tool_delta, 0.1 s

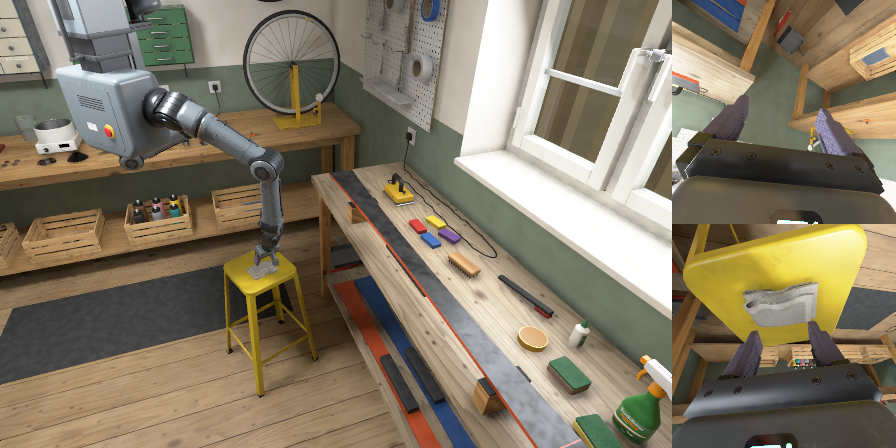R -326 1129 1404, -30 88 37, -78 0 -63, 65. L -500 743 1815, 49 77 42, -71 7 70, 94. Base. Camera 1877, 0 56 83, 100 0 0

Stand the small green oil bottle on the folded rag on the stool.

R500500500500500500500 L500500500 B500500500
